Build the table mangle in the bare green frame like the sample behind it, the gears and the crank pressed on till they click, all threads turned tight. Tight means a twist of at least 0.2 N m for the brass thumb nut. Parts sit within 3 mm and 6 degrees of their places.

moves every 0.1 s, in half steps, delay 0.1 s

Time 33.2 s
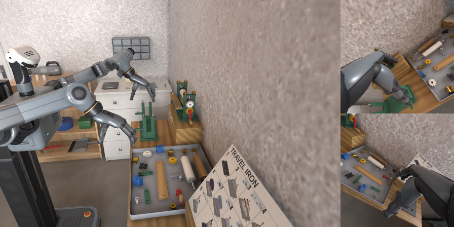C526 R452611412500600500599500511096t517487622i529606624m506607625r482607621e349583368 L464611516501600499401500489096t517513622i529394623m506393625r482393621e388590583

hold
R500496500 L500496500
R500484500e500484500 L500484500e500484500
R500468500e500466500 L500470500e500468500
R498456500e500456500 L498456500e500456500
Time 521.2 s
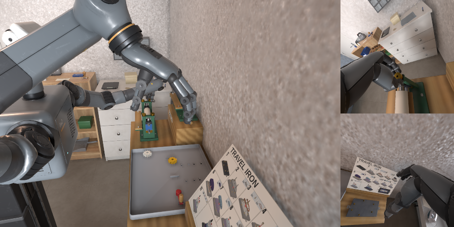C526 R496548347500600500598500479096t517487622i529606623m506607625r482607621e417546294 L466648600500600499544499410016t517470623i525438625m506438624r487460560e410618523

L498498498498616500500t503472489i499515494m500513494
L498498498498616498500r500499498
L498498498500616498500r500499498
L496498500500616498500
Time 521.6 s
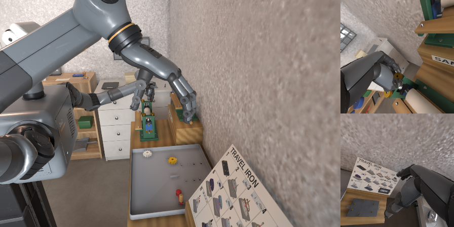C526 R496548347500600500598500479096t517487622i529606623m506607625r482607621e418546295 L466648600499600498462498408016t517469623i525437624m506438624r487459558e387622526

L496498500500616498500
L498498500500614498500
L498498502498608498500t502480493i499512496m500510496r500499500
L498496502498592498500t500493498i500504499m500504499r500499500
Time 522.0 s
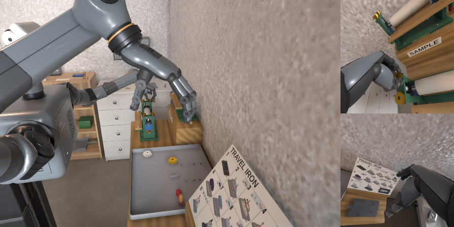C526 R496548347500600500598500479096t517487622i529606623m506607625r482607621e418546295 L466648600499600499405499468015t517469623i525437624m506438624r487458556e382616529

L498496502500572498500t500501500i500499500m500499500r500501500
L500496500500542498500i500499500m500499500r500501500
L500498500500510500500t500501500i500498500m500498500
L498498500498474500500t500501500i500498500m500498500
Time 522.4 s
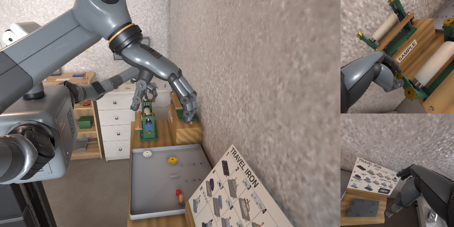C526 R496548347500600500598500479096t517487622i529606623m506607625r482607621e418546294 L466647600500600499401500511020t517472623i525435625m506436624r487458556e394607532

L498498498498444500500t500504500i500496500m500495500r500500502
L500500498500418502500t499504500i500496500r500501505
L500500500500400500500i500497500r500500506
L502500498500394498500r500501506
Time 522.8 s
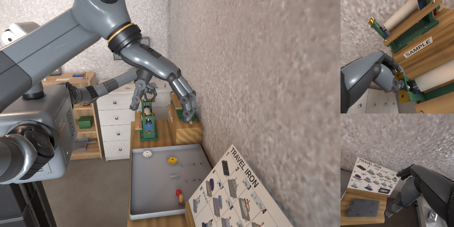C526 R496548347500600500598500479096t517487622i529606623m506607625r482607621e418546295 L465647600499600499406498465028t517475623i526431625m506431624r487459560e384613531

L504500498500392500500r500501505
L504502500500388500500r500501504
L504500500502386500500
L502502500500384500500i500501500
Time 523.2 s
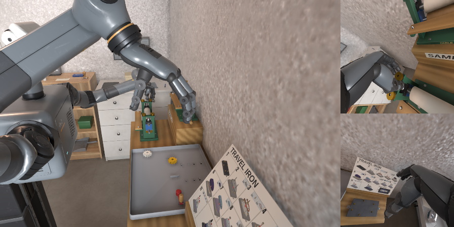C526 R496548347500600500598500479096t517487622i529606623m506607625r482607621e418546295 L465647600500600499461499408029t517476623i526430625m506431624r487460566e382619528

L502500502500384500500
L502500502500384502500
L502500500500386504500t500499500i500502500m500501500
L500500498498400502500t500496500i499506500m500505500
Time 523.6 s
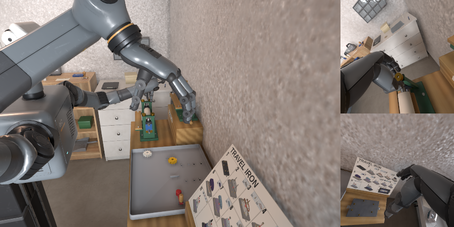C526 R496548347500600500598500479096t517487622i529606623m506607625r482607621e418546295 L466647600501600499544499410029t517476623i526431625m506431624r487460566e401620526

L500500498498420502500
L498498498500452502500t500496500i499506500m500505500
Lt500497500m500505500
Lt500501500i500502499m500501500
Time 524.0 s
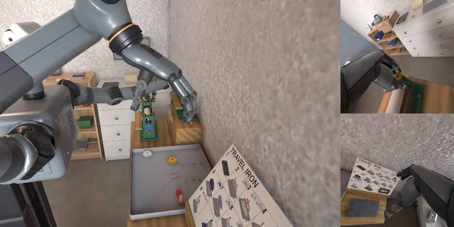C526 R496548347500600500598500479096t517487622i529606623m506607625r482607621e417546294 L466647600500600500581500441021t517473623i525436625m506436625r487460566e422610521

Lt501491498i499507498m500504498r500500499
Lt502480494i499511496m500508496r500500497
L500500498500520500500t503476492i499513496m500510496
L500500498500546500500t503472489i499515494m500511495r500500497
